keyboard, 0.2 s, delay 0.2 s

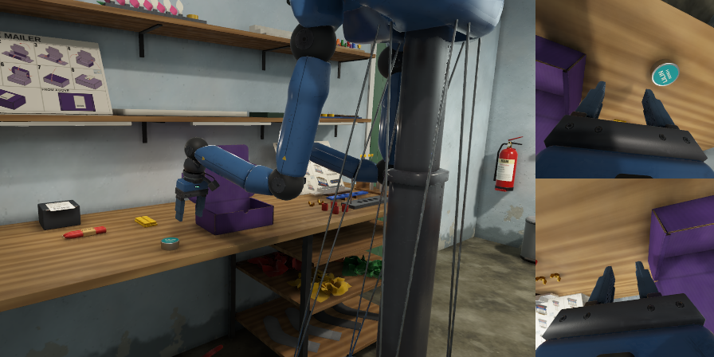R 65 316 1447, -27 88 39, -83 0 -56, 38. L -250 335 1186, -15 98 14, -69 0 -72, 66. Base. Camera 424, 0 17 98, 100 -2 0

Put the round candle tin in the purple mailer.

L> a18 f14 s29 e3 z13
